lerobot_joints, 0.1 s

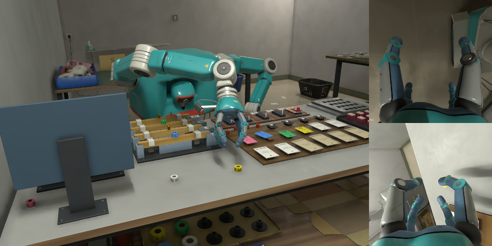R joints 112 30 -104 52 83 -69 -57, 728 -191 909, 55 -31 -77, -13 88 -45, 45, tips 0 -30 123, 30 0 123, 0 29 123, -29 0 123. L joints -7 84 -51 134 -147 55 8, 147 399 545, 0 0 -100, 55 -83 0, 126, tips 0 73 123, 73 0 123, 0 -73 123, -73 0 123. Torso joints 283. Base. Camera 1358 -677 1241, -83 45 -33, 49 87 -4
{"right_j1.pos": 111.7, "right_j2.pos": 30.0, "right_j3.pos": -103.9, "right_j4.pos": 51.5, "right_j5.pos": 82.5, "right_j6.pos": -68.6, "right_j7.pos": -56.8, "right_grip.pos": 36, "right_thumb_x.pos": 0.0, "right_thumb_y.pos": -29.5, "right_thumb_z.pos": 123.4, "right_index_x.pos": 29.6, "right_index_y.pos": 0.0, "right_index_z.pos": 123.1, "right_middle_x.pos": 0.0, "right_middle_y.pos": 29.3, "right_middle_z.pos": 123.1, "right_ring_x.pos": -29.2, "right_ring_y.pos": 0.0, "right_ring_z.pos": 123.4, "left_j1.pos": -6.5, "left_j2.pos": 84.2, "left_j3.pos": -51.2, "left_j4.pos": 134.4, "left_j5.pos": -147.4, "left_j6.pos": 55.0, "left_j7.pos": 7.8, "left_grip.pos": 100, "left_thumb_x.pos": 0.0, "left_thumb_y.pos": 72.7, "left_thumb_z.pos": 123.1, "left_index_x.pos": 72.8, "left_index_y.pos": 0.0, "left_index_z.pos": 123.1, "left_middle_x.pos": 0.0, "left_middle_y.pos": -72.8, "left_middle_z.pos": 123.1, "left_ring_x.pos": -72.8, "left_ring_y.pos": 0.0, "left_ring_z.pos": 123.1, "t1.pos": 283.0, "forward.pos": 0.0, "left.pos": 0.0, "turn_left.pos": 0.0}

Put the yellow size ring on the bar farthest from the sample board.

{"right_j1.pos": 108.8, "right_j2.pos": 30.0, "right_j3.pos": -104.3, "right_j4.pos": 52.9, "right_j5.pos": 79.6, "right_j6.pos": -64.8, "right_j7.pos": -55.3, "right_grip.pos": 36, "right_thumb_x.pos": 0.0, "right_thumb_y.pos": -29.1, "right_thumb_z.pos": 123.4, "right_index_x.pos": 29.8, "right_index_y.pos": 0.0, "right_index_z.pos": 123.1, "right_middle_x.pos": 0.0, "right_middle_y.pos": 29.6, "right_middle_z.pos": 123.1, "right_ring_x.pos": -28.7, "right_ring_y.pos": 0.0, "right_ring_z.pos": 123.3, "left_j1.pos": -6.5, "left_j2.pos": 84.2, "left_j3.pos": -51.2, "left_j4.pos": 134.3, "left_j5.pos": -147.4, "left_j6.pos": 54.9, "left_j7.pos": 7.7, "left_grip.pos": 100, "left_thumb_x.pos": 0.0, "left_thumb_y.pos": 72.7, "left_thumb_z.pos": 123.1, "left_index_x.pos": 72.8, "left_index_y.pos": 0.0, "left_index_z.pos": 123.1, "left_middle_x.pos": 0.0, "left_middle_y.pos": -72.8, "left_middle_z.pos": 123.1, "left_ring_x.pos": -72.8, "left_ring_y.pos": 0.0, "left_ring_z.pos": 123.1, "t1.pos": 283.1, "forward.pos": 0.0, "left.pos": 0.0, "turn_left.pos": 0.0}
